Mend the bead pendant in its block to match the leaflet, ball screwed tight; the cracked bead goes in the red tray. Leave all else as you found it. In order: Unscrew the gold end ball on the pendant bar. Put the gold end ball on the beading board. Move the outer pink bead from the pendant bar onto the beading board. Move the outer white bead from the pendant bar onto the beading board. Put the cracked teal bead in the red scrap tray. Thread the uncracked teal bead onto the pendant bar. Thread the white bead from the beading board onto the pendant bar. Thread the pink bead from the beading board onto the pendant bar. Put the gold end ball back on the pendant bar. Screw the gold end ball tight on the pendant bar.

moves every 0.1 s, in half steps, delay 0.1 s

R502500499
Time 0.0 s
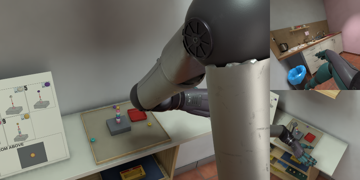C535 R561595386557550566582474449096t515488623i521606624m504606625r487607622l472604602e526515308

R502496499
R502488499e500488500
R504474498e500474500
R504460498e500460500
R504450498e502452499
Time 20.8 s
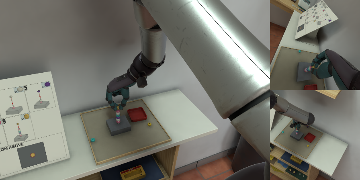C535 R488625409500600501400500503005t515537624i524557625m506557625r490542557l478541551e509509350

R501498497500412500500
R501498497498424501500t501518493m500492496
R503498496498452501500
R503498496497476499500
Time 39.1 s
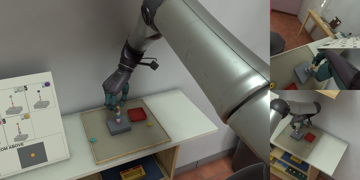C535 R488625409500600500434500425021t515529624i523565625m506565625r490541562l479540556e517524361

R500498496r500500502l500500502
hold
Rr500500502l500500501
hold
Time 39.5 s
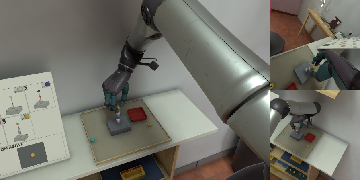C535 R488625409500600500434500425021t515529624i524564625m506565625r490541565l479539560e517524360

Rr500499501
hold
R502498499500516500500
R502498499500546500500
R504498498500582500500e521440488
R504498496500610500500
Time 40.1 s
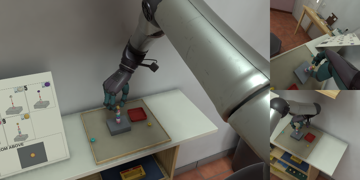C535 R488625409500600500423500436021t515529624i524564625m506565625r490540566l479539560e517522360

R504498496501626502500
R504498496501632502500
R503500496501634502500
R503500496500632500500
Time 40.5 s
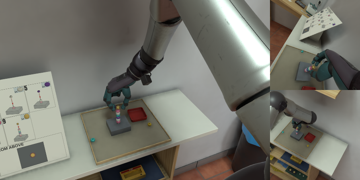C535 R488625408499600500400499505021t515529624i524564625m506565625r490540566l479539560e521508355

R503500496500624500500
R502498495499608498500
R502498495499594498500
R498498496499588498500
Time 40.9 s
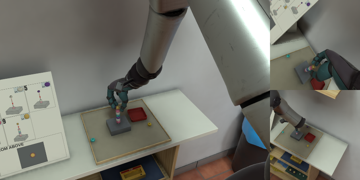C535 R488625408499600500428499570021t515529624i524564625m506565625r490540566l479539560e520498349

R496498497500590500500
R495496498502596499500
R496496500502606499500
R496498500502618499500
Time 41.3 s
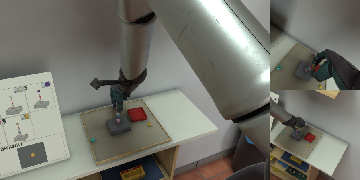C535 R488625408499600499476501597021t515529624i524564625m506565625r490540566l479539560e503498337

R496498500502626499500e383576404
R494498501502632499500
R496496502501626497500t500505500i500495500m500496500
R496496502501614497500
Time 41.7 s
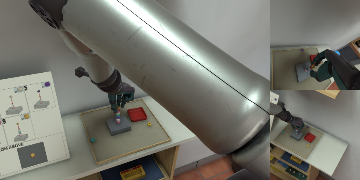C535 R488625408499600500550501587021t515529624i524564625m506565625r490540566l479539560e483509321

R496498502501586497500i500494500m500496500
Rt500504500i500494500m500496500
R498500501500520500500t499504500i500494500m500496500
R500498500500504500500t499504500i500499499m500496500
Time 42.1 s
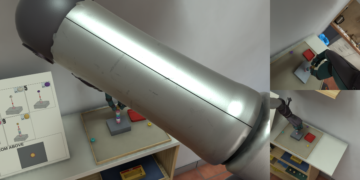C535 R487625408500600500583500555009t516535624i524558626m506560625r490540566l479539560e478519320

Rt500501500m500496500
Rt501504498i499495498m500499499
Rt500502499i500497500m500500499
Rt499500500i500499501
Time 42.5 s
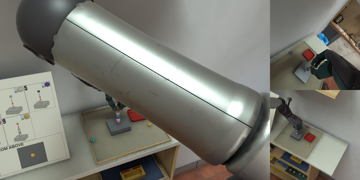C535 R487625408500600500584500554007t515536624i524558626m506558625r490540566l479539560e477520321

Rt500497500i500502500m500502500
Rt500495500i500505500m500504500
Rt500493500i500509499m500507500
Ri499508499m500507500
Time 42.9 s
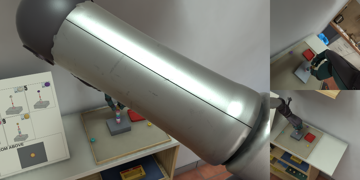C535 R487625408500600500584500554014t515533624i524561626m506562625r490540566l479539560e477520321

Rt500497500i499503499m500502500
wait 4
Ri500499500
R505500502
hold
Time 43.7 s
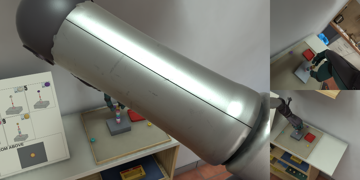C535 R487625408500600500584500554021t515529624i523565625m506565625r490540566l479539560e477520321

hold
hold
R504498498t500505500i500496500m500496500
hold
Rm500495500
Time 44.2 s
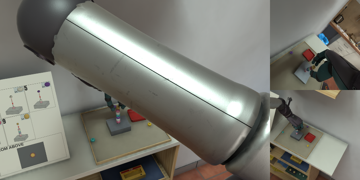C535 R487625409500600500584500554020t515529624i524564625m506564625r490540566l479539560e478520321

Rt500504500i500496500m500495500
Rt500504500m500495500
Rt500504500i500496500m500495500
Rt500499500i500496500m501500500
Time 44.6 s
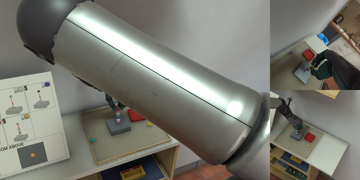C535 R487625409500600500584500554009t515535624i524559625m506558625r490540566l479539560e478520321

Rt500501499i500499500m500499499
Rt501506498m500497498l500500499
Rt501511497i499498499m500495498r500500497l500500497
Rt501509498l501500497
Ri499497499r500500497
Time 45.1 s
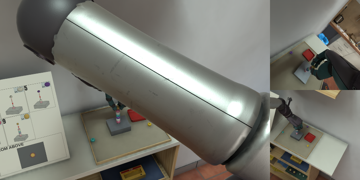C535 R487625409500600500584500554007t515536624i524558625m506557625r490540565l478539559e478520321

Rr500500497l501501498
Ri499496498l501500498
Rt501508497r500500497l500500498
Rr500500497l500500498
R503498501500496500500t501509497l500500498
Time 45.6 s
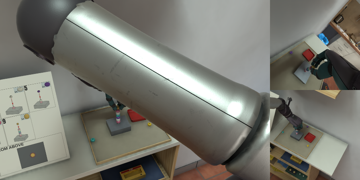C535 R487625409500600500584500554006t515536624i523558625m507557625r490540560l479539555e478520321

R502498499500470500500r500501498l500501498
R502498499500440500500r500501498l500501498
R503498496501406502500
R503498496501386502500
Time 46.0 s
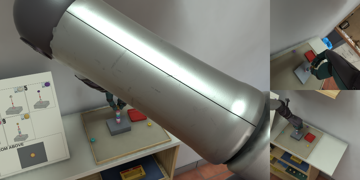C535 R487625409500600500570500571006t515536624i523558625m507557625r490541557l479541552e478517320

R504496498501376502500t500510497i500496499m499495498r499501499l500501499
R502496499500376500500t500511497i500495499
R503496501501386502500r499502499
R503496501501396502500e622448596
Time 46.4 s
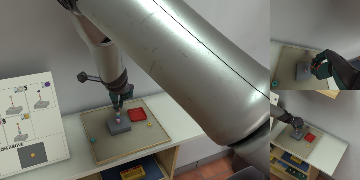C535 R488625408501600499505501600005t516537624i524557625m506556625r490542556l478542551e487505325

R503496501501408502500
R503498501501418502500
R504498503499428503500
R504498503499434503500
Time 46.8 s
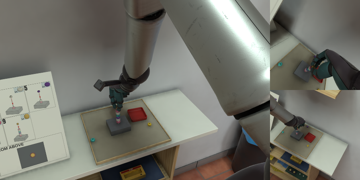C535 R488625408501600500452500588005t516537624i524557625m506556625r490543556l478542551e508497340

R504496503499442503500e621504563
R504498500501446502500
R504498500501438502500e533518526
R504500500501426502500
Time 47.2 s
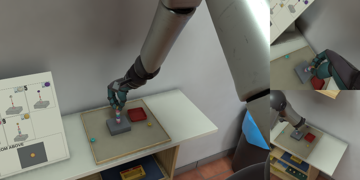C535 R488625409500600500424500565005t516537624i524557625m506556625r490543556l478542551e528497351

R504500500500404500500
R504498500500388500500
R504498500499378498500
R503498501499374498500
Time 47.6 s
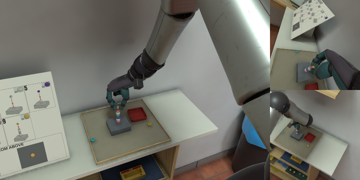C535 R488624409499600501401499512005t516537624i524557625m506556625r490543556l478542551e528502355

R503498501499372498500t499510497
R501498502499376498500t499507497i499497498m500496498
R501498502499402498500t500503499i500499499m500499499
R500498500499434498500t500499500i500501500m500501500
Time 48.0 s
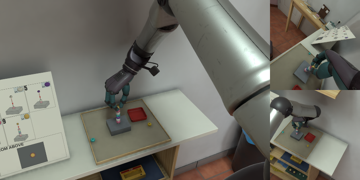C535 R488625409499600501419500441005t516537624i524557625m506557625r490543556l478542551e524516360

R501498497499466498500t500497500i500503500m500503500
Rt500495500i500505500m500505500
R502500499500496500500t499493500i500507500m500508500r500500503l501498502
Ri500504500m500505500r500499504l501498505
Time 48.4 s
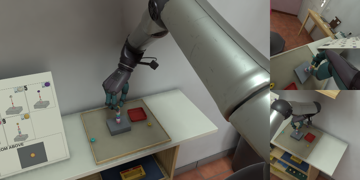C535 R488624409500600500434500425013t516533624i524561625m506561625r490543556l478542551e521523362

Rt499497500r500498507l500499504
Ri499500500m501500500r500499504l500499503
Rr500501503l500500502
R501498497r500500502
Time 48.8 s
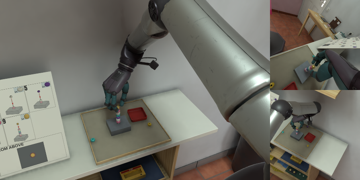C535 R488625409500600500434500425021t515529624i524565625m506565625r490541563l478539556e521523362

R498498496r500500502l500500502
hold
Rr500500502l500500502
hold
Rr500499501l501500501
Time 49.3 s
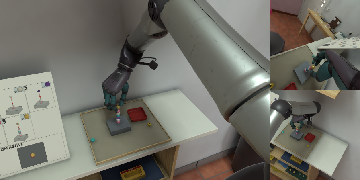C535 R488624409500600500434500425021t515529624i523565625m507565625r490541565l478539559e521523362

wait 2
Re482508496
Re466512490
Re453518486
Re452520484
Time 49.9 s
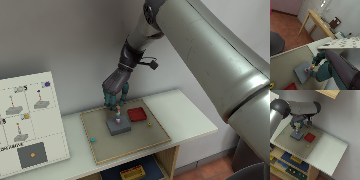C535 R488624409500600500434500425021t515529624i523565625m507565625r490540566l479539559e518524361

Re451524482
Re454526483
Re455528482
hold
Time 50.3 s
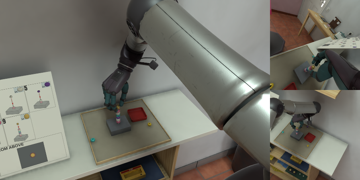C535 R488624409500600500434500425021t515529624i523565625m507565625r490540566l479539559e510527358

hold
hold
hold
R504498498500532500500
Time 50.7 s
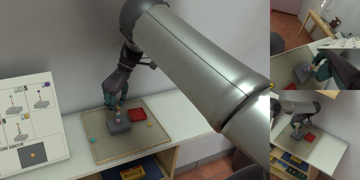C535 R488624409500600500434500425021t515529624i523565625m507565625r490540566l479539559e506529356

R504498498500566500500
R505498497500600500500
R504498496500620500500
R504498496500630500500
